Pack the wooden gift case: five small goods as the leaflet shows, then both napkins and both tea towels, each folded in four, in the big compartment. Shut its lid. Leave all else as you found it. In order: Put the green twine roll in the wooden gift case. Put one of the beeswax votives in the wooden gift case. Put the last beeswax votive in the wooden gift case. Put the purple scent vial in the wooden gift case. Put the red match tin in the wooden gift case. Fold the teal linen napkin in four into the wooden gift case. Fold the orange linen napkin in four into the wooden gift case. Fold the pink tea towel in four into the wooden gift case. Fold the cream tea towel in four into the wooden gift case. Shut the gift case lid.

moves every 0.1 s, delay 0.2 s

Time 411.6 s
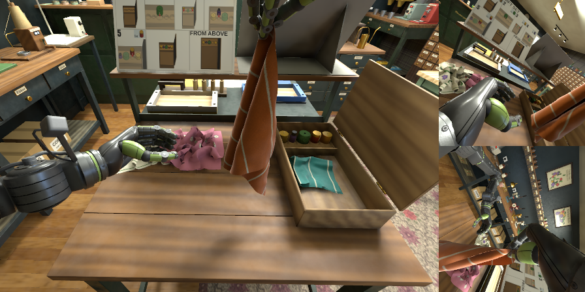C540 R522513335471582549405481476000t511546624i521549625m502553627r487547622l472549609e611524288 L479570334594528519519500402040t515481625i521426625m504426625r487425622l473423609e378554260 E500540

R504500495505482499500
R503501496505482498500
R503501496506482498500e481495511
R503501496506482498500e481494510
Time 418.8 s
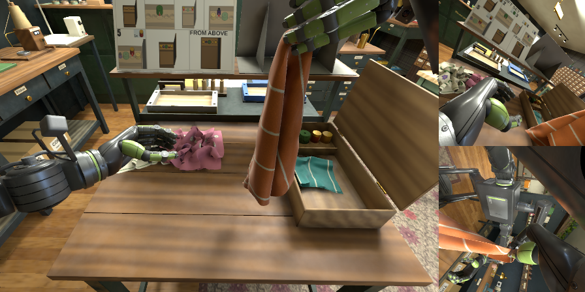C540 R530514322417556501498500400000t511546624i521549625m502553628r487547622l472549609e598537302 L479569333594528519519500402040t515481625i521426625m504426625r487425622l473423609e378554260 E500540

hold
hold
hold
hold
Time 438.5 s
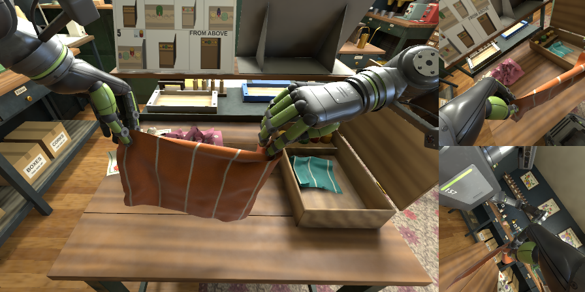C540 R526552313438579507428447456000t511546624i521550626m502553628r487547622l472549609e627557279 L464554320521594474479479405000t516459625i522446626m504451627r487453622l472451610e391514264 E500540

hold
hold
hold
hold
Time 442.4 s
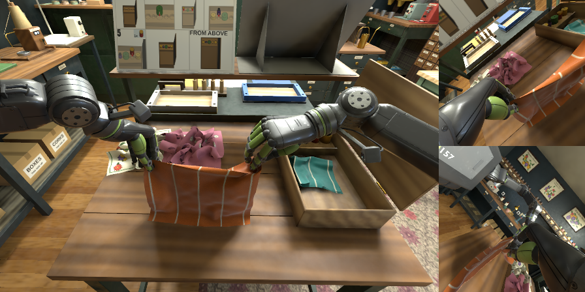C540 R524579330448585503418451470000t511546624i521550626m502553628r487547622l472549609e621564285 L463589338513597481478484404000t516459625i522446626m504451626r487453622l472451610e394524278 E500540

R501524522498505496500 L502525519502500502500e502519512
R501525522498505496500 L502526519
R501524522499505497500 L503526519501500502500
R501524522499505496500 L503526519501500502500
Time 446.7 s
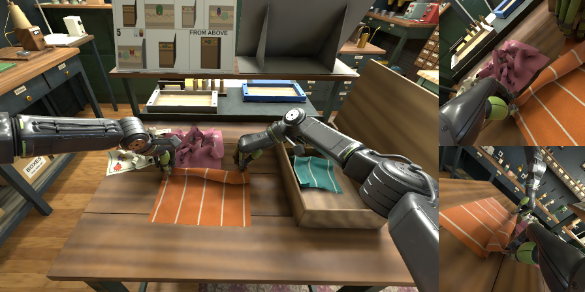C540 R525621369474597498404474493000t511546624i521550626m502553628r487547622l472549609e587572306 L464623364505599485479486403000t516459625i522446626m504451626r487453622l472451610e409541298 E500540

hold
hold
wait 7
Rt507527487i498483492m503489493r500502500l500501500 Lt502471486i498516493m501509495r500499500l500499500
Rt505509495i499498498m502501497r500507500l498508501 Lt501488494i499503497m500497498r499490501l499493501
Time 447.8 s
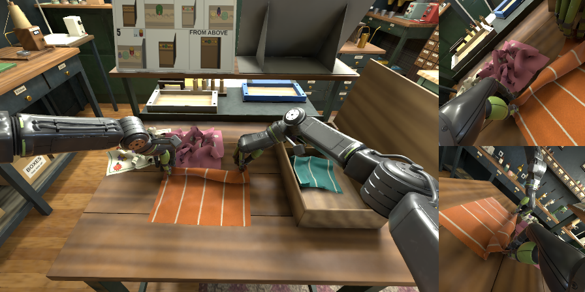C540 R525621369475597499404474493000t511546624i521550626m502553628r487547622l472549609e588572306 L464623364505599485478486403000t516459625i522446626m504451626r487453622l472451610e409540298 E500540

Rt504486500i500514500m501513498r499519502l499518501 Lt499511499i499487500m500481501r499480500l499481501
Rt504479501i500519500m501516498r500526502l500520500 Lt499520500i499484500m501480500r500479501l500479500
Rt505474501i499517500m501515499r501517499 Lt499524500i499483499m501486499r501488499l501486499
Rt501483500i500512499m500508499r501508498l501508499 Lt499513500i499491499m501492498r501492499l502494499
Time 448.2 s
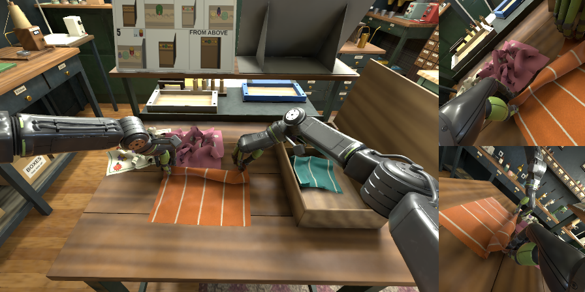C540 R525621369475597499404474493000t511545623i521554626m503559627r487555622l470558610e588572306 L464623364505599485478486403000t516458624i522443625m503444626r486443623l471443611e409540298 E500540

Rt500493500i500505500l501505500 Lt500504500i499497500l501495499
Rt499499500i500501500l501503500 Lt500499500m500498500
Lt500499500
hold
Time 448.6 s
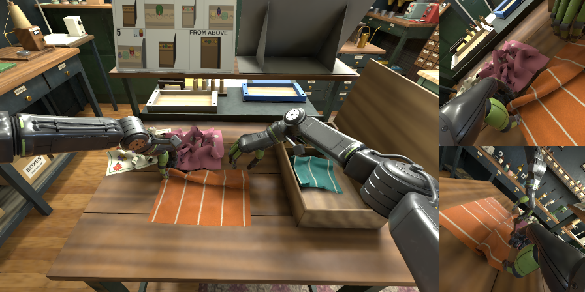C540 R525621369475597499404474493037t516521624i521573625m504573625r488573622l472573609e588572306 L464623364505599485478486403037t515480624i521427625m504428625r487428622l473428610e409540298 E500540

hold
hold
hold
hold
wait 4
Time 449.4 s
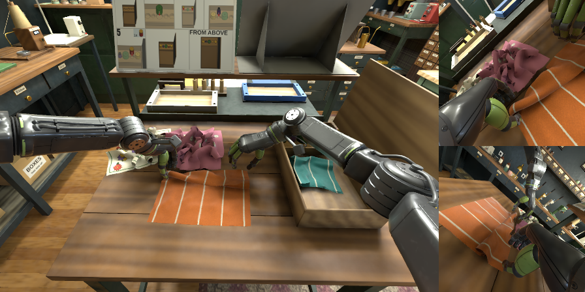C540 R525621369475597499404474493036t515521624i521572625m504573625r488573622l472575609e588572306 L464623364505599485478486403036t515479624i521428625m504428625r487427622l473425609e409540298 E500540

R502491498500503499500 L500491497501502501500
R503481496500506497500e512483499 L499481495502505501500
R505471492500510495500e521475497 L497471491503507501500
R505468488499513494500e524472494 L496468488504508501500
R503476484499514495500 L497475486504510501500
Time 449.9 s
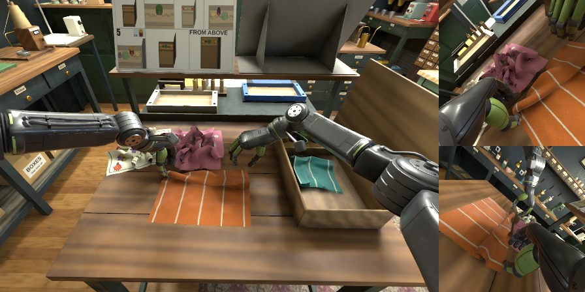C540 R525616368478597500403478499036t515521624i521572625m504573625r488573622l472575609e592570305 L463618363504599486474488404036t515479624i521428625m504428625r487427622l473425609e408539297 E500540

R500487480499515496500 L499486484503511501500
R498496477498516496500 L501495483502511500500
R497500476498516497500 L502499482501510500500
R496502475498515497500 L502501480501510500500
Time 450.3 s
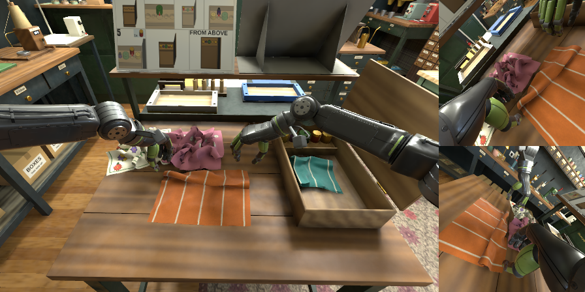C540 R526607362486599502403486521036t515521624i521572625m504573625r488573622l472575609e604560300 L462608358501600492460493409036t515479624i521428625m504428625r487427622l473425609e402534291 E500540

R496503474498515497500 L502501480502511500500
R496503475498515497500 L501501480502511500500
R496503475498515497500e497475501 L502502480502511500500
R497502475498516497500 L502502480502511500500
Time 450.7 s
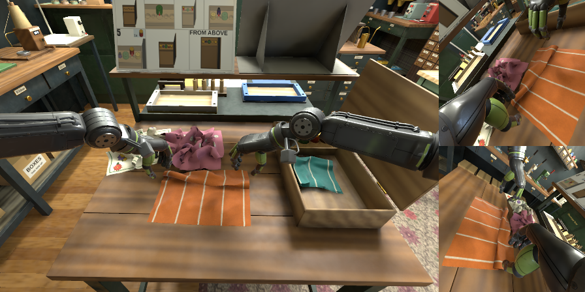C540 R524608351492600502410491542036t515521624i521572625m504573625r488573622l472575609e612553295 L462608350500600494446495416036t515479624i521428625m504428625r487427622l473425609e396536286 E500540

R497502474498516497500 L502502480502510501500
R496503474498516497500 L502502481502510501500
R496505476498515497500 L502504481502510500500e488504485
R497513477498512498500 L502513479501509500500
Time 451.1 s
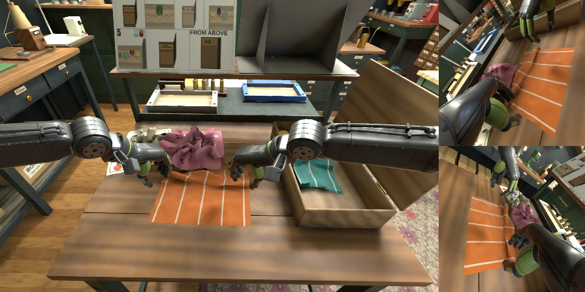C540 R522608341497600501422497562036t515521624i521572625m504573625r488573622l472575609e613545293 L462609342499600498434498425036t515479624i521428625m504428625r487427622l473425609e392537282 E500540

R499522477499509499500 L501521478500506500500
R500525482 L501524482
R501521487 L502521487
R501512493 L502513492
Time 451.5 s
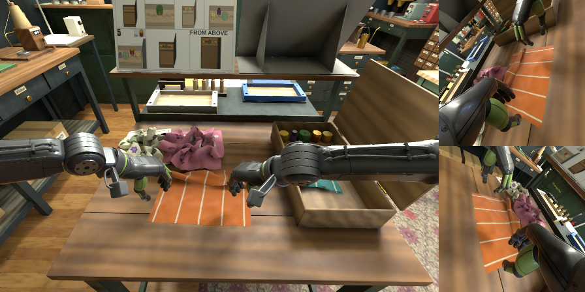C540 R521614331500600500432500574036t515521624i521572625m504573625r488573622l472575609e613547294 L462614334500600499426499433036t515479624i521428625m504428625r487427622l473425609e389540278 E500540

R501505497
hold
L502501499
hold
hold
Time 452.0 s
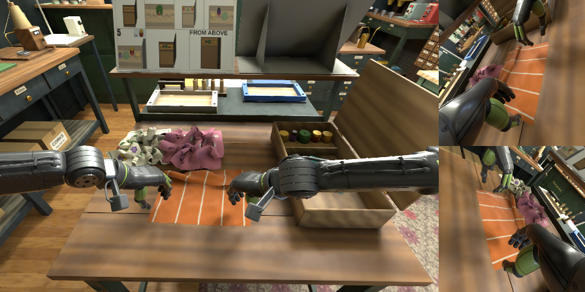C540 R521619329500600500433500574036t515521624i521572625m504573625r488573622l472575609e613551294 L462619332500600499426499433036t515479624i521428625m504428625r487427622l473425609e388542278 E500540

R502501500 L502501499
R502501501
hold
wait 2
R500509499500500499500e487499510 L503510496
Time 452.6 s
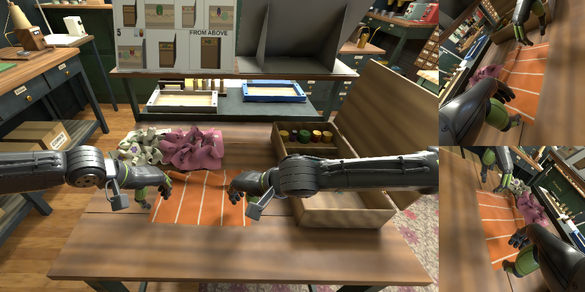C540 R521619329500600500433500574036t515521624i521572625m504573625r488573622l472575609e613551294 L462619332500600499426499433036t515479624i521428625m504428625r487427622l473425609e388542278 E500540

R500518499e487505510 L503519494e495512496
R500522500e488510510 L503523493
R500521500 L503521493
R500512500 L503512495
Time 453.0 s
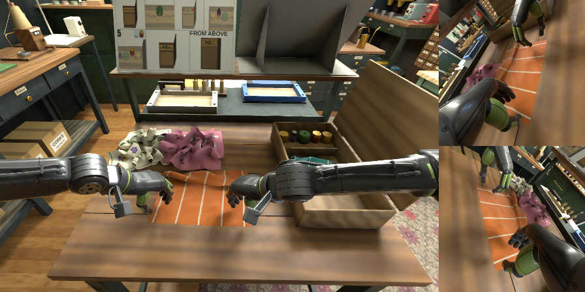C540 R521624329501600499433501574036t515521624i521572625m504573625r488573622l472575609e612552295 L462624331500600499426499433036t515479624i521428625m504428625r487427622l473425609e388545278 E500540

hold
R501501499
hold
hold
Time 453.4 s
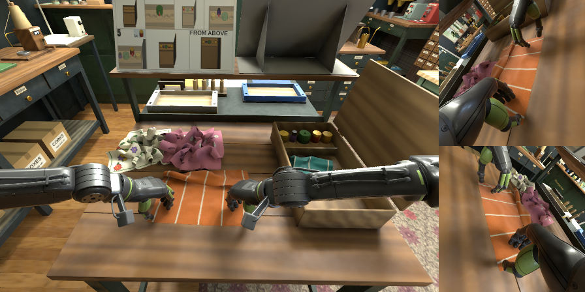C540 R520628329501600500433501574036t515521624i521572625m504573625r488573622l472575609e611555296 L463628330500600499426499433036t515479624i521428625m504428625r487427622l473425609e388548279 E500540

R501502499 L502503498
R501504499 L502504498
R501505500 L502505499
R502504500 L502505499
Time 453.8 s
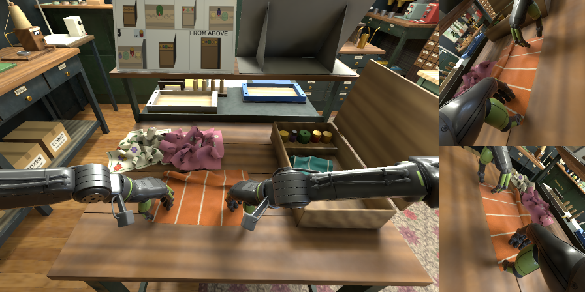C540 R520628329501600500433501574036t515521624i521572625m504573625r488573622l472575609e611556296 L463628330500600499426499433036t515479624i521428625m504428625r487427622l473425609e388548279 E500540

R502504499 L502505498
R501505499 L502505498
R501506499 Li501499500
L501505498
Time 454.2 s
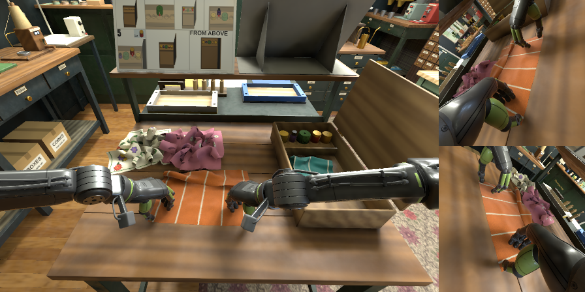C540 R520629329501600500433501574036t515521624i521572625m504573625r488573622l472575609e611557296 L463629330500600500426500433036t515479624i520429625m504428625r487427622l473425609e388549279 E500540

Ri501501500 Li501498500
Rt500501500
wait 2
Rt500505500i500496500m500496500r500495500l500496500 L502505498t500495500i500503500m500504500r500505500l500505500
R501505500499500500500 L503505499
R500505501m500496500r500495500l500495500 L503505500i500504500m500504500r500505500l500505500
R499505502t500505500i500496500m500496500r500495500l500495500 L504505500t501495500i500503500m500504500r500505500l500505500
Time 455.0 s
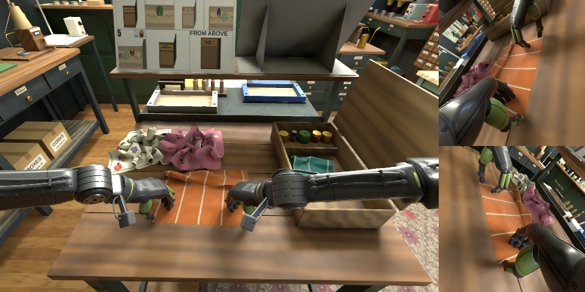C540 R520629330501600500433501574036t515521624i521571625m504572625r488572622l472574609e610557297 L463629330500600499426499433035t515479624i521429625m504429625r487428622l473426609e388549280 E500540

R499504502t500505500i500496500m500496500r500495500l500495500 L504505500i500503500m500504500r500505500l500505500
R500504502m500496500r500495500l500495500 L504505500t501495500i500503500m500504500r500505500l500505500
R500505502t501506500i500496501m500496501r500495500l500494500 L503505500t501494500i500503501m500504501r500505500l500505500
R499504502500500500500t501506500m500496501r500495500l500494500 L504505501t501493499i500503500m500504500r500505500l500505500
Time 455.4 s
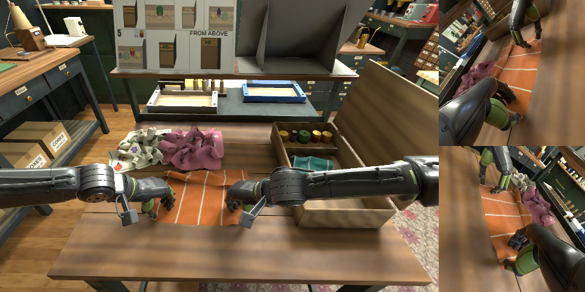C540 R519629331501600499433501574026t514525625i521566625m504566625r488565622l472567609e609556298 L464629331499600499426499433028t514477625i521433625m504434625r487435622l472433609e389549281 E500540

R499505501t501506500i500496500m500495500r500495500l500494500 L504505501t501492499i500504500m500505500r500505500l500505500
R500505501t500506500i500494500m500494500r500495500l500494500 L503505500t500494500i500504500m500505500r500505500l500505500
R500505501t500506500m500495500r500495500l500494500 L503504500t500495500m500505500r500505500l500505500
R499505502t500507500i500495500m500495500r500495500l501494500 L503505500t500495500i500504500m500505500r500505500l500505500
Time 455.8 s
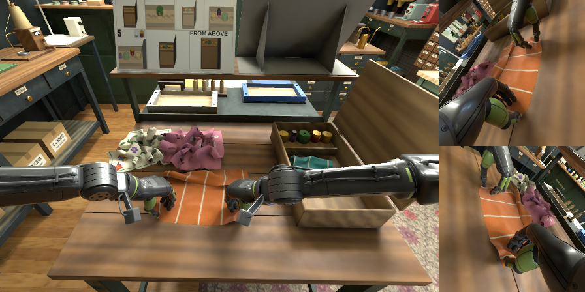C540 R518629331501600499433501574015t515530625i521560625m504560625r488558622l472560609e608556298 L465629332499600499426499433018t515473624i521438625m504440625r487441622l472439609e390549282 E500540

Rt500507500i500494500m500494500r500494500l501494500 L503505501t500493500i500504500m500505500r500505500l500505500
R500504501t501508499i500494500m500494500r500494500l500495500 L503505500t500492499i500504500m500505500r500505500l500505500
Rt501510499i500494499m500494500r500495500 L503505500t501491499i500504500m500505500r500505500l501505500
R501505501t501509499i500494498m500495499 Lt501491499i500505500m500505500
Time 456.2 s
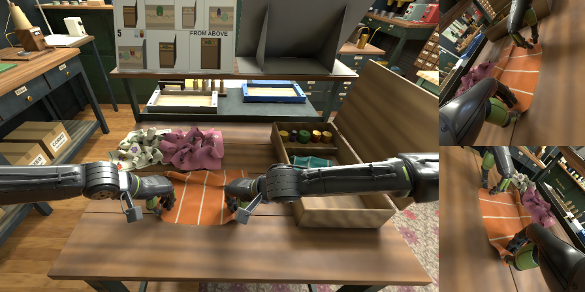C540 R517629332501600498433502574005t514534626i521554626m504554626r487552622l472552610e607556299 L466629333499600499426499433011t514470625i521443625m504446625r487448622l472446609e391549283 E500540

Rt501511497i499494498m500497498 L502504499i500505500m500505500
Rt502523491i498488495m501494496 Lt501492500i500505500l500501500
R502505499t504533485i498482492m501491495 Lt501492500i500505499
R502504499t504536483i498481491m501490495 L501505498t501492499i500502499
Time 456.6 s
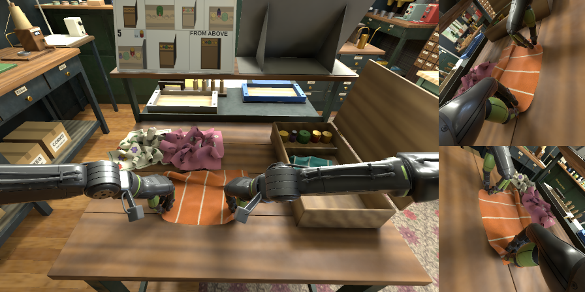C540 R517629333501600498433502574000t515536626i521551626m503550626r487547622l472549610e607556299 L466629333499600499426499433000t514464625i521448626m504452626r487452622l473451609e391549284 E500540

Lt502482494i499507497m500505497
Rt505535484 Lt503471488i498512495m501508496
Ri497482492 Lt504465483i498514493m501510494
R501504499
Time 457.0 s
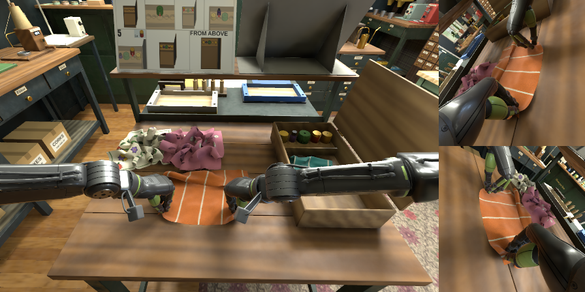C540 R517629333501600499433502574000t515537626i522550626m502550626r487547622l472549610e607556299 L466629333500600499426499433000t515462626i521454624m504452626r487453622l472451609e391549283 E500540

hold
Rt504534484i497481491m503490495
hold
R502500500 L502501499
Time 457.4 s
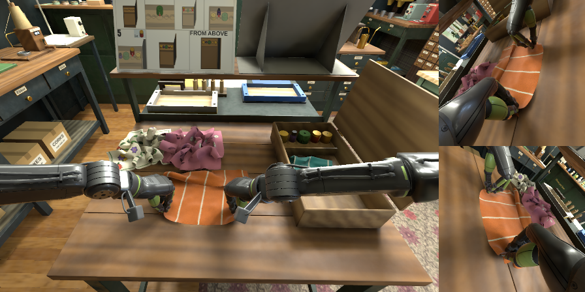C540 R517629333501600499433502574000t515539625i522550626m502549625r487547622l472549610e607556299 L466629333500600499426499433000t514460625i521454624m504452626r487453622l472451609e391549283 E500540

R502493501 L502493500
R503482503 L503482503500499500500
R503470504 L504471504501498500500
R503465505501501500500 L505465505501497500500
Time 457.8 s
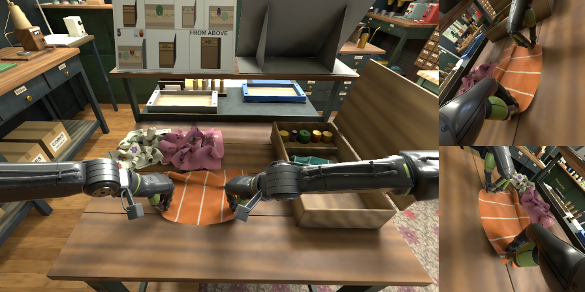C540 R517627333501600498433502574000t514540625i521551626m504549626r487547622l472549610e607555298 L466627333500600499426499433000t514459625i521453624m504452626r487453622l472451609e391548283 E500540

R503464507 L504464506500497500500
R504465507e494474501 L504464506500497500500e497483492
R504464506e493474501 L505465505
R504464505500501500500e495477500 L505464504500498500500
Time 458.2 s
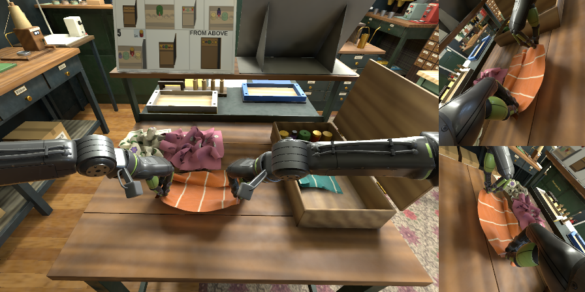C540 R518612336501600499433501575000t514540625i521551626m504549626r487547622l472549610e609547297 L467612336500600500429500430000t514459625i521453624m504452626r487453622l472451609e391542282 E500540

R504464503500501501500e494480500 L505464503500497500500
R504464500e494479499 L504464500
R504464498 L505464497
R504464496 L505464495
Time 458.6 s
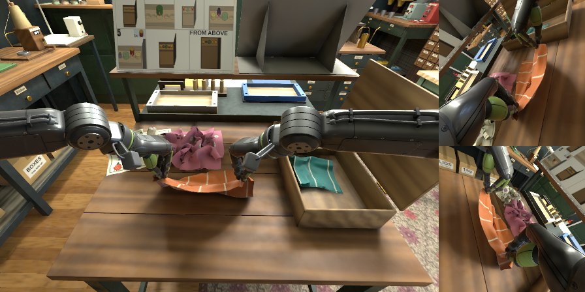C540 R520596338500600499434501575000t514540625i521551626m504549626r487547622l472549610e610539295 L468596338500600500431500427000t514459625i521453624m504452626r487453622l472451609e392535281 E500540

R504465494 L505464494
R504465492 L505464492
R504464491 L505464491
R504465491e492478497 L505465491e497489488
